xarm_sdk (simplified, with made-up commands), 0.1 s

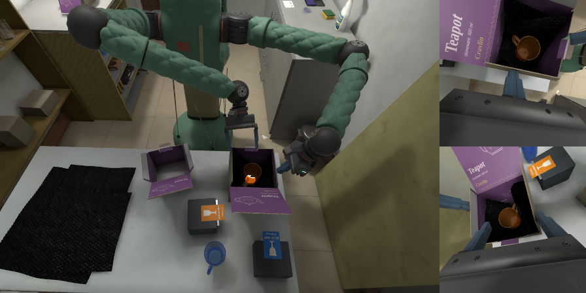R 719 260 955, 68 15 -72, 1 -98 -21, 97. L 810 401 940, 0 -42 -91, -100 0 0, 0. Base. Camera 1210 181 1657, -57 -1 -82, -4 100 1
right.set_servo_cartesian([719.2, 260.2, 955.4, -164.0, -41.8, -10.5])
right.set_gripper_position(746)
left.set_servo_cartesian([810.4, 401.1, 939.7, 179.9, -25.1, -89.8])
left.set_gripper_position(0)
base.move(0.0, 0.0, 0.0)

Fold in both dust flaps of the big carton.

right.set_servo_cartesian([719.2, 276.9, 948.5, -164.0, -41.9, -10.4])
right.set_gripper_position(745)
left.set_servo_cartesian([810.5, 383.0, 932.9, 179.8, -25.1, -89.7])
